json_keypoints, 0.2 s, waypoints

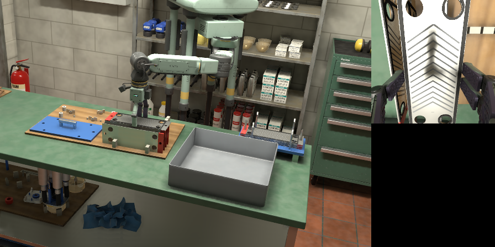R 551 -537 112, 0 1 -100, -81 58 1, 89. Base. Camera 2142 -1042 870, -83 37 -42, 38 92 7
{"arm": {"points": [551.7, -538.1, 232.0, 595.6, -569.4, 111.7, 506.9, -505.5, 112.3]}, "base": [0.0, 0.0, 0.000]}

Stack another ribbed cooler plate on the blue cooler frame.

{"arm": {"points": [558.2, -521.4, 248.0, 600.7, -545.9, 127.7, 514.7, -495.7, 128.3]}, "base": [-0.2, 0.4, 0.000]}
